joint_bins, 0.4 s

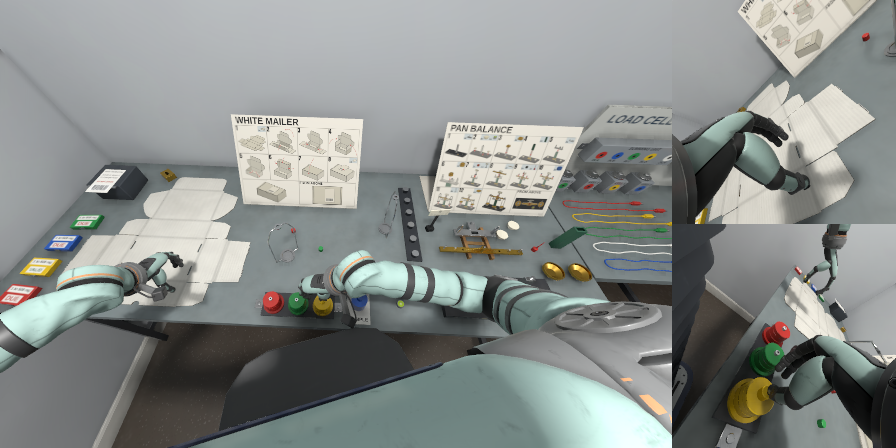R joints 22 33 -57 124 49 -79 35, 281 -20 72, 0 0 -100, 49 87 -1, 19, tips 12 25 103, 18 56 105, 4 56 106. L joints 19 74 -43 119 47 -58 72, 408 316 103, 0 0 -100, -100 10 0, 53, tips 12 -6 105, 18 -72 105, 3 -72 105. Torso joints 317. Base. Head -14 52. Camera 89 -18 657, 56 -15 -81, -24 -97 1

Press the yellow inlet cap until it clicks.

133 129 132 137 137 114 138 89 128 124 129 128 130 129 128 130 128 127 128 128 129 127 128 129 169 128 128 128 128 128 128 128 128 128 128 128 128 128 128 128
